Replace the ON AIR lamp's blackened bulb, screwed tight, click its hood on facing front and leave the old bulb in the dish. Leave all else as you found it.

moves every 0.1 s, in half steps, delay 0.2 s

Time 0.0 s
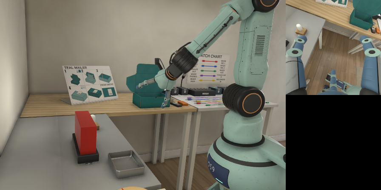C511 R519542488467560572594517529142t500418647i571541647m429541647e602445451

hold
R497500499497504503500
R495498498492512507500
R487496494484522515500
R479496489476534522500
R473494485471544526500
R468494482468548529500
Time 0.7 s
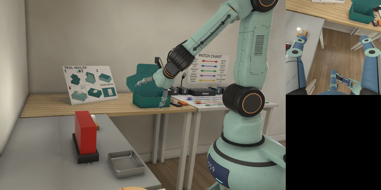C511 R517542487470564571595527515142t500418647i571541647m429541647e601445451

R464496479467550530500
R463498476467550530500
R460498475468550529500
R458498473468552529500
R457500472468554529500
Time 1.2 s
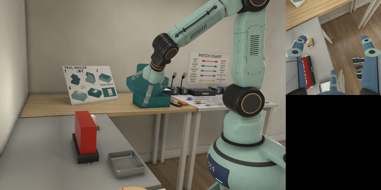C511 R508541481482577561578549462142t500418647i571541647m429541647e593445450

R454502470468552527500
R451504467467552526500
R449504468469552525500
R447504467469554525500
R444504466469554525500
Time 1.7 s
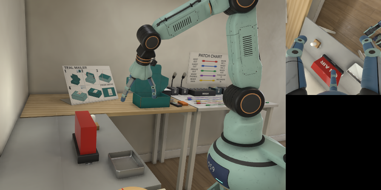C511 R496542473487589544533546418142t500418647i571541647m429541647e583447449

R440506465466554524500
R438506468466552522500
R438506468467552519500
R435506465465554520500
R431504466464554518500
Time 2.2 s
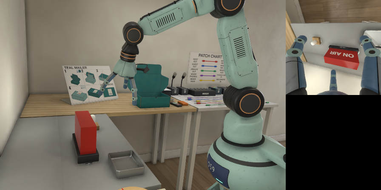C511 R479543463484596523478519404142t500418647i571541647m429541647e571451449

R430504469463554516500
R428504470462554517500
R428502470461552515500
R432500473462550512500
R433498476464548512500
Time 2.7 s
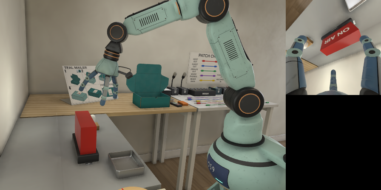C511 R460545454475597501432483429142t500418647i571541647m429541647e559456450

R445498480469538510500
R463498486478524509500
R481498495487514505500
R493498498
hold
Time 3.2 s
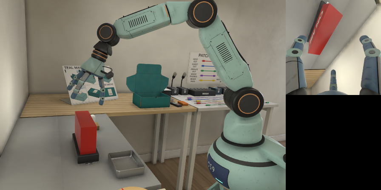C511 R445544448464592485415461464142t500418647i571541647m429541647e551461451

hold
hold
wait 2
R497510499
R495524498
R490546495
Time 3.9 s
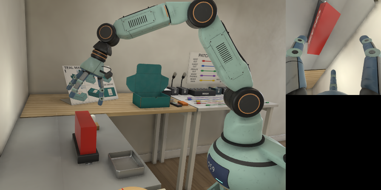C511 R445544448464592485415461465142t500418647i571541647m429541647e551461452

R485564495
R488580496
R492588497
R495580498
R497566499
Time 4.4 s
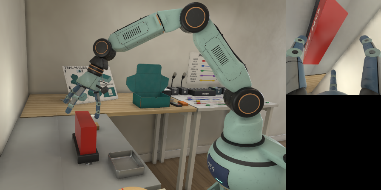C511 R442561447464592485415461465142t500418647i571541647m429541647e544466451

R500546500
R499528498
R500516500
R500506500
hold
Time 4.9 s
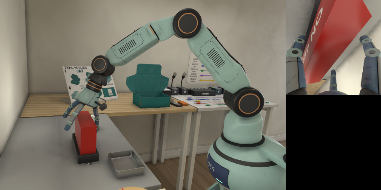C511 R441574446464592485415461465142t500418647i571541647m429541647e538471451

hold
Rt500505500i496498500m504498500
hold
Ri496498500m504498500
Rt500503500i497498500m503498500
Rt500503500i496498500m504498500
Rt500503500
Rt500503500i497498500m503498500
Rt500498500i497498500m503498500
Rt500498500i497498500m503498500
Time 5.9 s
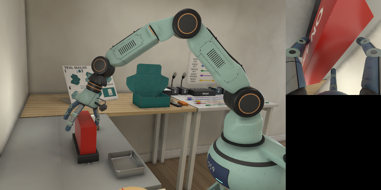C511 R441575447464592485415461465130t500426647i562536647m438536647e538472451

Ri497498499m503498499
Ri497498500m503498500
Ri497498500m503498500
Ri496498500m504498500
Ri496498500m504498500
Ri496498500m504498500
Ri496498500m504498500
Ri496498500m504498500
Ri496498500m504498500
Ri496497500m504497500
Ri496497500m504497500
Ri496497500m504497500
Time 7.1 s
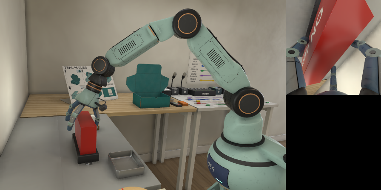C511 R441574447464592485415461465112t500424647i550529647m450529647e538472451

Ri496498500m504498500
Ri496498500m504498500
Ri496498500m504498500
Ri496498500m504498500
Ri496498500m504498500
Ri496498500m504498500
Ri496497500m504497500
Ri496497500m504497500
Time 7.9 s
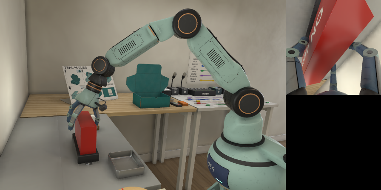C511 R441574447464592485415461465100t500424647i542524647m458524647e538472451

Ri496497500m504497500
Ri495498500m505498500
Ri495498500m505498500
Ri495498500m505498500
Ri496497500m504497500
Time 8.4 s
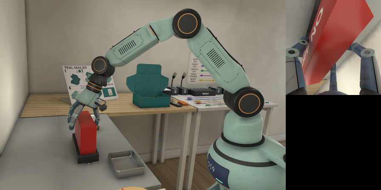C511 R441574447464592485415461465091t500423647i536521647m464521647e538472451

Ri496497500m504497500
Ri495497500m505497500
Ri495497500m505497500
Ri495497500m505497500
Ri495497500m505497500
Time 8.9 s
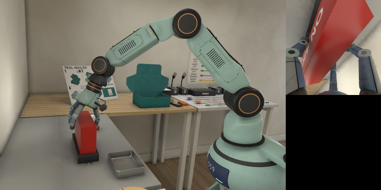C511 R441574447464592485415461465081t500423647i530517647m470517647e538472451

Ri495497500m505497500
Ri495497500m505497500
Ri495497500m505497500
Ri495497500m505497500
Ri495497500m505497500
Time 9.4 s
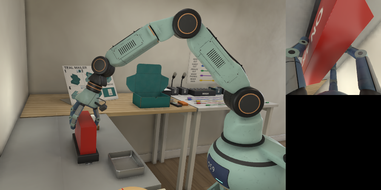C511 R441574447464592485415461465070t500423647i522513647m478513647e538472451

Ri495497500m505497500
Ri495497500m505497500
Ri495497500m505497500
Ri495497500m505497500
Ri495497500m505497500
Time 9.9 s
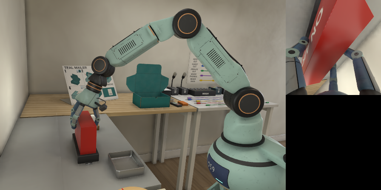C511 R441574447464592485415461465059t500423647i515509647m485509647e538472451

Ri495497500m505497500
Ri495497499m505497499
Ri495497499m505497499
Ri495497500m505497500
Rt500504501i499500500m501500500
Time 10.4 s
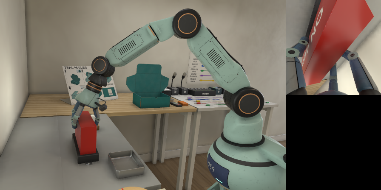C511 R441574447464592485415461465048t500423647i508505647m492505647e538472451

Rt500521501i490495494m510495494
Rt500533500i478488483m522488483
R500494500t500544496i468482471m532482471
R497486499t500544496i467481469m533481469
R497478499i468482469
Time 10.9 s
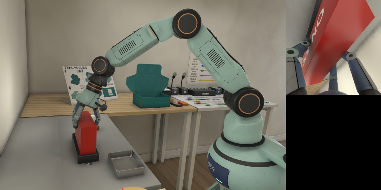C511 R442575447464592485415461465039t500430646i505503646m495503646e538472451

R497474499m532483470
R497470499500500500500
R500462500502500493500
R503444501503500492500
R503430501
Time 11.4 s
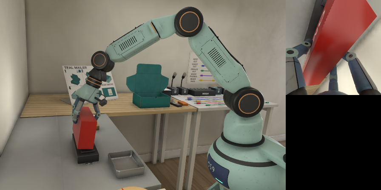C511 R441569447465593485414462465035t500435646i505503645m495503645e540470451

R503432501501500497500
R503450501
R500474500
R500490500
hold
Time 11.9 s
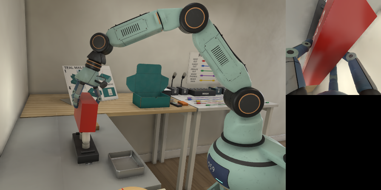C511 R442554447468594487413466464035t500435646i505503645m495503645e544467451

hold
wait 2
R508498505
R520498514501500497500
R540498527
R559500542502500495500
